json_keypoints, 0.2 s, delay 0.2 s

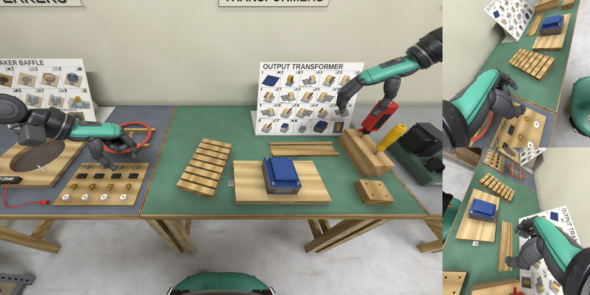R 513 -389 251, -9 -5 -100, 38 92 -8, 62, tips 15 8 124, 21 86 126, 4 86 125, -12 86 122, -27 88 109. L 402 264 165, -12 -12 -99, -71 70 1, 26, tips 15 -18 125, 15 -75 126, 6 -43 74, -10 -40 66, -22 -39 60. Base. Head 0 42. Camera 121 0 516, 68 0 -73, 0 -100 0
{"right": {"points": [522.9, -383.6, 370.0, 496.8, -426.9, 253.7, 528.3, -351.3, 247.5], "thumb": [14.9, 8.4, 124.1], "index": [20.9, 85.5, 125.5], "middle": [3.9, 85.7, 125.1], "ring": [-12.3, 86.0, 121.7], "little": [-27.4, 88.1, 109.2]}, "left": {"points": [416.3, 278.0, 283.7, 385.2, 280.3, 165.6, 417.8, 248.0, 165.3], "thumb": [15.5, -18.3, 124.5], "index": [15.2, -75.2, 125.7], "middle": [6.0, -43.2, 74.0], "ring": [-9.7, -40.0, 65.7], "little": [-21.5, -38.8, 59.6]}, "base": [0.0, 0.0, 0.000], "head": [-0.003, 0.733]}

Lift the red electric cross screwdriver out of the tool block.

{"right": {"points": [552.1, -437.2, 389.1, 515.2, -472.4, 273.0, 568.3, -410.1, 266.3], "thumb": [15.0, 8.8, 124.1], "index": [20.9, 86.0, 125.7], "middle": [3.9, 85.6, 125.1], "ring": [-12.4, 85.8, 121.5], "little": [-27.4, 88.2, 108.7]}, "left": {"points": [416.3, 278.0, 283.7, 385.2, 280.2, 165.6, 417.7, 248.0, 165.3], "thumb": [15.4, -18.5, 124.5], "index": [15.1, -74.9, 125.7], "middle": [5.8, -43.0, 73.9], "little": [-21.4, -38.8, 59.6]}, "base": [0.0, -0.2, 0.000]}
